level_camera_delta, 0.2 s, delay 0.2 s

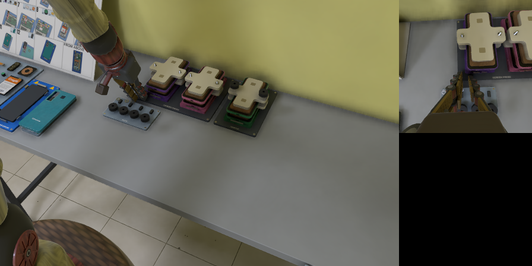R -195 715 826, 16 92 35, 90 1 -43, 15. Base. Camera 744, -2 73 68, 100 2 0

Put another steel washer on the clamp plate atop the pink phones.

R500497498499500500499 B500500500
